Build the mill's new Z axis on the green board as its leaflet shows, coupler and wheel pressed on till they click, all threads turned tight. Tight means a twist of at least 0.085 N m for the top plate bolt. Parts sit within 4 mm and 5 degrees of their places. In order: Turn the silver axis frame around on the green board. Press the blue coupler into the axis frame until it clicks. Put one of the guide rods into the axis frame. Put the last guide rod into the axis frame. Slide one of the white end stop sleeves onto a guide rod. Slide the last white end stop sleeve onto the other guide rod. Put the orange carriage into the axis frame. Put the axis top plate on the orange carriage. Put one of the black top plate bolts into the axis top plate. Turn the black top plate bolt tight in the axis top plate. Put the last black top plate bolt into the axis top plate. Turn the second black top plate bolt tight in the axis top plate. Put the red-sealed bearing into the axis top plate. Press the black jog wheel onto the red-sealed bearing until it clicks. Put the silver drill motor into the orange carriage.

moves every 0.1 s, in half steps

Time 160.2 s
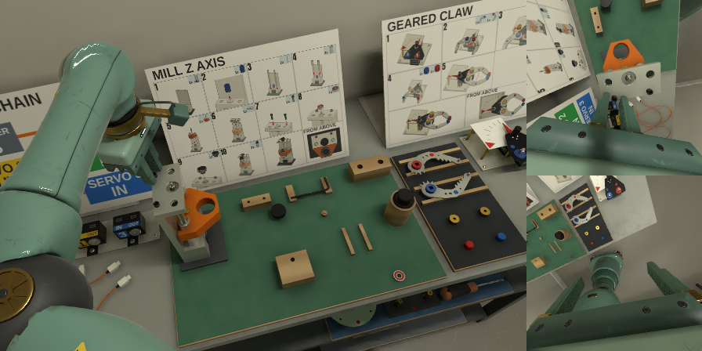C555 R625581322500600499600500503110e684542282 L444628341500600500489500401018e449571269

L501498499501396499500
L499500499501420499500
L499502499500446500500
L500500500499474499500
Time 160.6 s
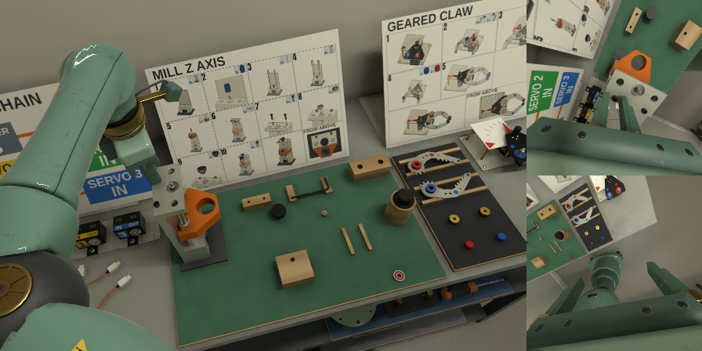C555 R625581322500600499600500503110e684542282 L444628341500600501547501412018e449570268

L501498499
L501498499500500500500
L499500499501502501482
L500500500
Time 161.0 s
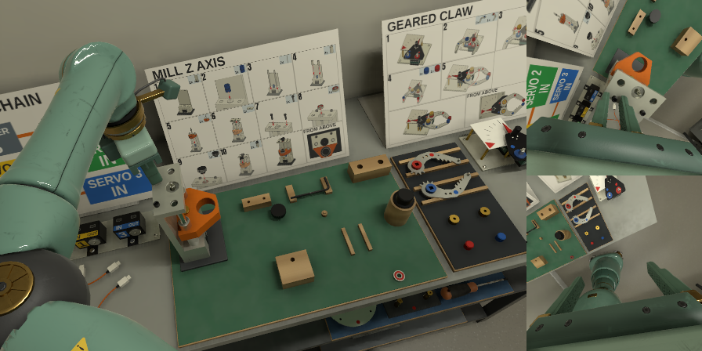C555 R625581322500600499600500503110e684542282 L444628341500600501550501413013e449570269

L501498499500500500500
hold
L500498500500508500500
L500498500500544500500
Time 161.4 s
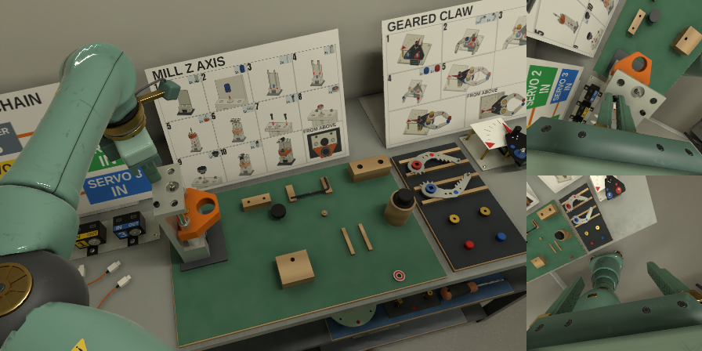C555 R625581322500600499600500503110e684542282 L444628341500600501548501412009e449570268

L500498500500584500500
L500500500501606501500e499508501
L501500499501610501500
L501500499500612503500
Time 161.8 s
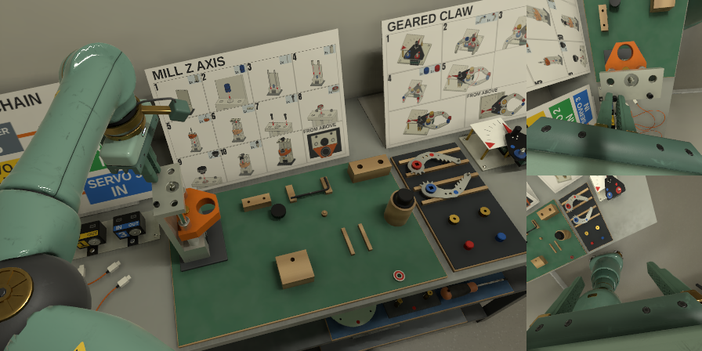C555 R625581322500600499600500503110e684542282 L444628341500600501482501402009e449572268

L501500499499612501500
L501500499500612500500
L501500499500610500500
L500500497500610503500e499504499
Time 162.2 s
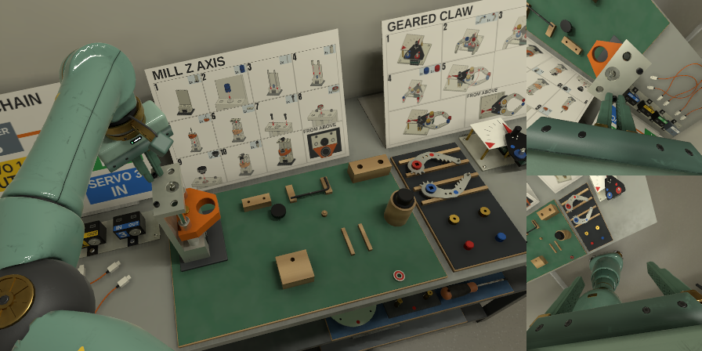C555 R625581323500600499600500503110e684542282 L444628341500600501416501445009e449574269

L500500497500610503500
L500500497499610501500
L500500497499610501500
L500500497500610503500
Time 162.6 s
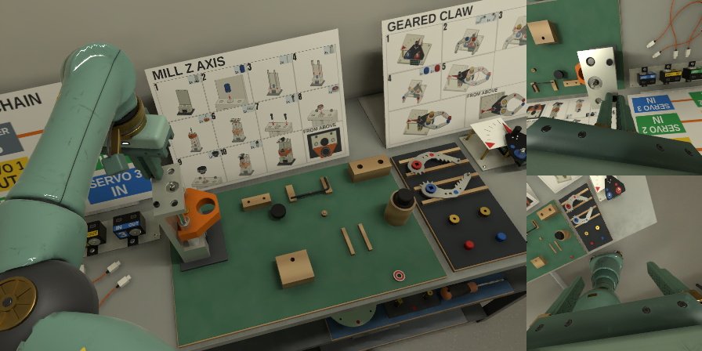C555 R625581323500600499600500503110e684542282 L444628341500600501402500522009e449576269

L500500497501612501500
L500500497501612501500
L497500497500610503500
L497500497500610503500e500504503
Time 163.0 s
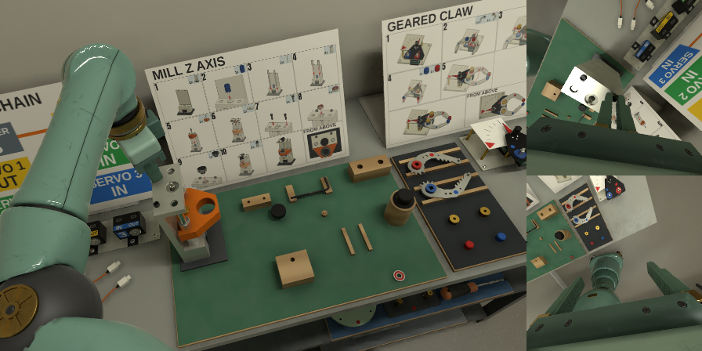C555 R625581323500600499600500503110e684542282 L444628341500600501449499586009e448579269

L497500497500610503500
L499500499501610501500
L499500499501610501500
L499500499501610501500
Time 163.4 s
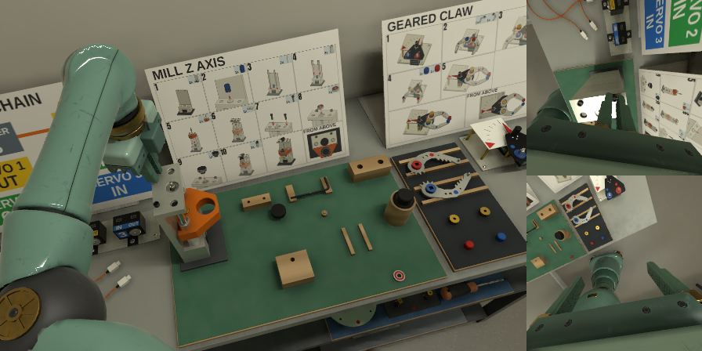C555 R625581322500600499600500503110e684542282 L444628341500600501526499597009e448580269

L499500499501612501500
L499500499501610501500
L499500499501610501500e500506503
L499500499501612501500
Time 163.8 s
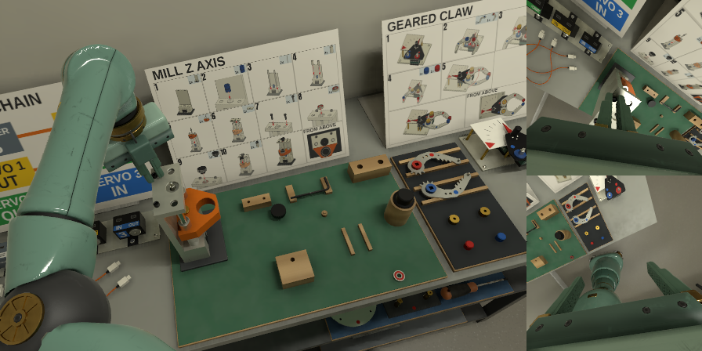C555 R625581322500600499600500503110e684542282 L444628341500600501587499548009e448582269

L499500499501612501500
L500500500500610503500
L500500500500606503500
L500500500501580501500e500504500
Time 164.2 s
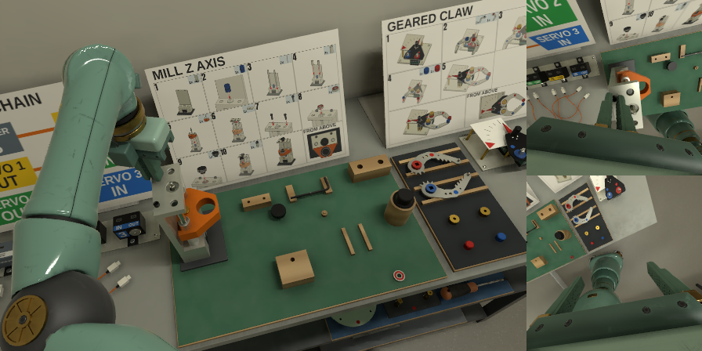C555 R625581322500600499600500503110e684542282 L444628341500600500596500471009e449585269

L500500500500552500500
L500500500500526500500
hold
hold
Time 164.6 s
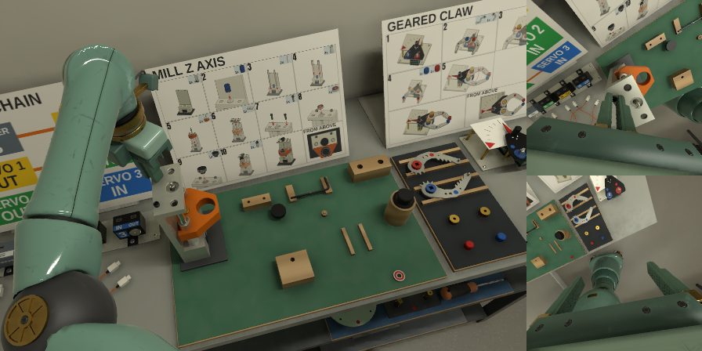C555 R625581322500600499600500503110e684542282 L444628341500600500586500449009e449585270

L500500500500500500510
hold
hold
hold
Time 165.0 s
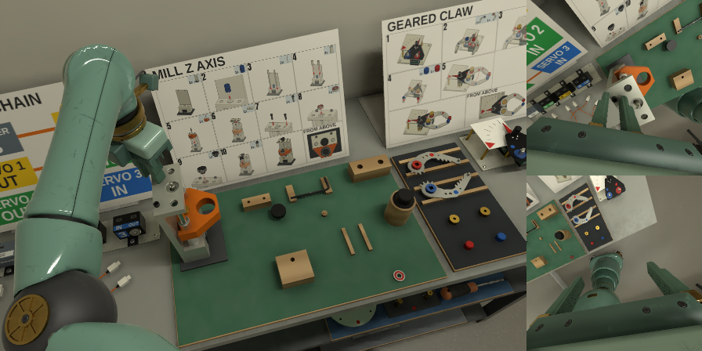C555 R625581323500600499600500503110e684542282 L444628341500600500586500449019e449585270

L501498499500492500500
L501498499500456500500
L500498500501416499500
L499498499501394499500
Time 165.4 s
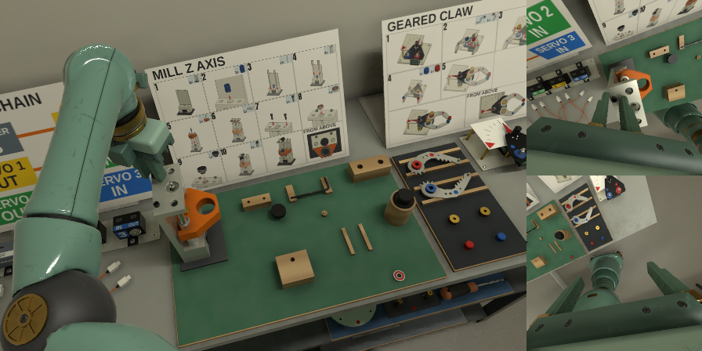C555 R625581322500600499600500503110e684542282 L444628341500600501597500477019e449584269

L500498497500390500500
L501498499499388499500
L500500500499388499500e500484500
L500500500499388499500
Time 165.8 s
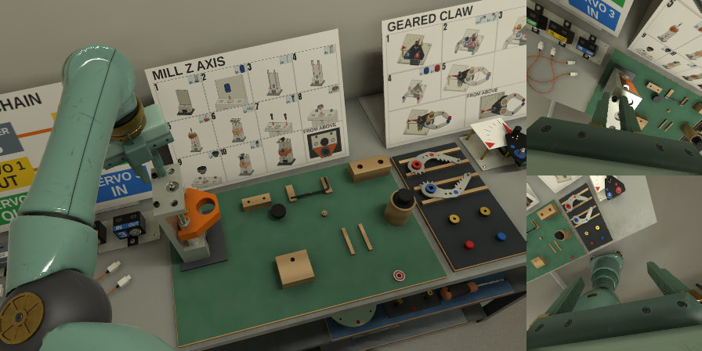C555 R625581322500600499600500503110e684542282 L444628341500600501584500554019e449582269

L499498499500390500500
L500498497500390500500
L500498497500388500500
L500498500499390499500
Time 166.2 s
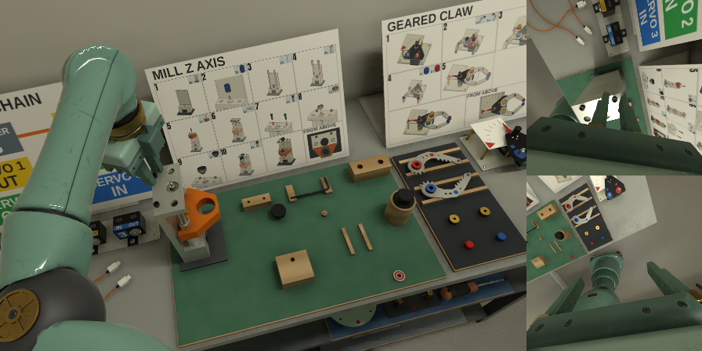C555 R625581322500600499600500503110e684542282 L444628341500600501519499598019e448580269

L500498500499388499500
L500498500501388499500
L501500499500390500500e500486497
L501498499499390499500
